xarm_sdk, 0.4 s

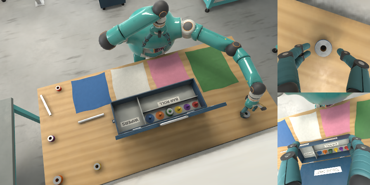R 303 -27 369, 0 0 -100, 0 100 0, 126, tips 0 -75 146, 12 74 147, -12 74 147. L 681 538 53, 31 15 -94, 42 -91 -1, 72, tips 0 45 145, 12 -44 147, -12 -44 147. Base. Camera 931 -187 1180, -39 3 -92, 12 99 -2
right.set_servo_cartesian([303.2, -26.8, 369.5, 180.0, 0.0, -180.0])
right.set_gripper_position(850)
right.move_thumb(0.0, -74.9, 145.6)
right.move_index(11.5, 73.6, 146.7)
right.move_middle(-11.5, 73.6, 146.7)
left.set_servo_cartesian([681.2, 537.9, 53.3, -179.6, -20.4, 24.9])
left.set_gripper_position(483)
left.move_thumb(0.0, 44.9, 145.5)
left.move_index(11.5, -43.7, 146.7)
left.move_middle(-11.5, -44.0, 146.9)
base.move(0.0, 0.0, 0.0)

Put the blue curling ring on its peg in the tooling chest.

right.set_servo_cartesian([303.0, -26.9, 369.6, 180.0, 0.0, -180.0])
left.set_servo_cartesian([684.1, 538.6, 27.2, -179.6, -20.4, 24.9])
left.set_gripper_position(487)
left.move_thumb(0.0, 44.6, 145.5)
left.move_index(11.5, -43.6, 146.7)
left.move_middle(-11.5, -44.4, 147.0)
base.move(0.0, -0.1, 0.0)
